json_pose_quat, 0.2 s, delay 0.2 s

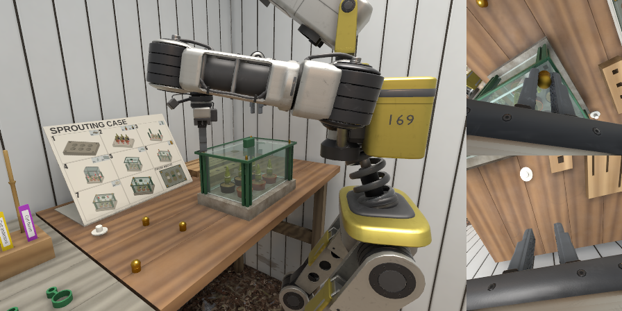R 349 -431 1062, 0 0 -100, 94 -34 0, 29. L 420 -26 987, 0 0 -100, 43 -90 0, 18. Base. Camera 86 687 1156, 31 -92 -25, -95 -31 -2
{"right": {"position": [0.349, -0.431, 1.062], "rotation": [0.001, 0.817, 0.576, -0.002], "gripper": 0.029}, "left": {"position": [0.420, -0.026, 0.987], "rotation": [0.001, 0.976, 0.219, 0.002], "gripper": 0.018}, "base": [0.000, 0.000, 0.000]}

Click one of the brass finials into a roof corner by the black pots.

{"right": {"position": [0.350, -0.431, 1.062], "rotation": [0.000, 0.817, 0.576, -0.003]}, "left": {"position": [0.420, -0.026, 0.988], "gripper": 0.031}}
